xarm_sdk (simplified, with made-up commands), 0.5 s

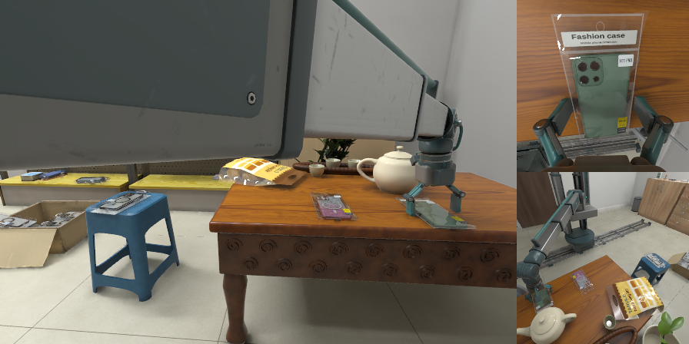R 790 -609 408, 0 -12 -99, 3 -99 12, 96. Base. Camera 146 -221 679, 96 9 -26, 10 -100 -1
arm.set_servo_cartesian([789.5, -608.6, 407.6, 173.1, 0.1, 2.0])
arm.set_gripper_position(847)
base.move(0.0, 0.0, 0.0)

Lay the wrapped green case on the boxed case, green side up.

arm.set_servo_cartesian([790.5, -614.3, 402.3, 179.7, 0.0, 2.0])
base.move(0.0, 0.1, 0.0)
